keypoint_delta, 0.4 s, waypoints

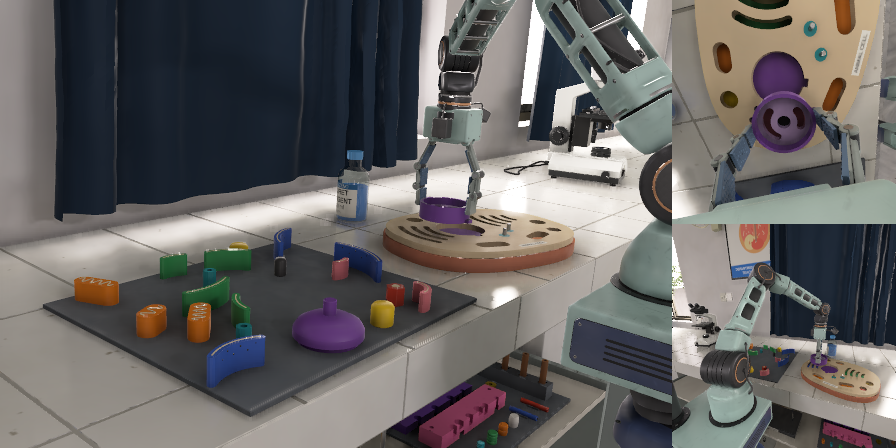R 229 294 1338, 0 100 -1, 79 0 -61, 97. Base. Camera 400, 1 25 97, 100 -5 0

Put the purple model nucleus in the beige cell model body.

R541516545530500519467502485 B500500500
